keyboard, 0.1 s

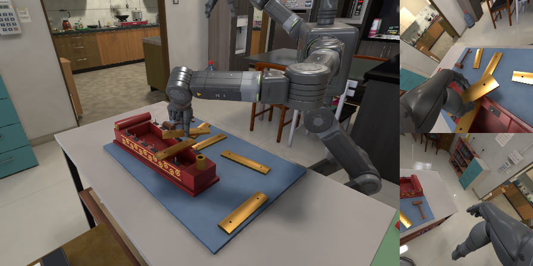R 91 55 1172, 0 100 0, -96 0 27, 96, tips 15 -12 123, 21 106 124, 4 106 125, -13 107 122, -28 104 102. L -53 384 711, 1 100 0, 16 0 -99, 33, tips 15 -23 124, 23 -71 125, 7 -71 125, -10 -43 56, -22 -42 51. Base. Camera 532, -1 49 87, 100 1 0

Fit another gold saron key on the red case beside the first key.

L> a9 f1 w1 q4 x15
